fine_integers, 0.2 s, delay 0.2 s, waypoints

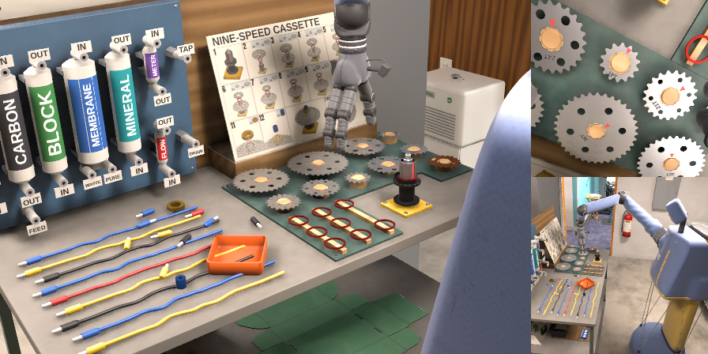R 737 -514 963, -2 1 -100, -18 98 1, 152, tips 0 -88 177, 15 87 178, -15 87 178. Camera -172 675 1521, 65 -64 -41, -72 -69 -5
73668,-51354,96347,2848,-31097,-118,15230,0,-8833,17691,1517,8692,17820,-1517,8694,17821

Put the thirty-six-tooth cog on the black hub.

82173,-51484,91347,2978,-31209,-38,15230,0,-8788,17695,1517,8646,17835,-1517,8648,17836
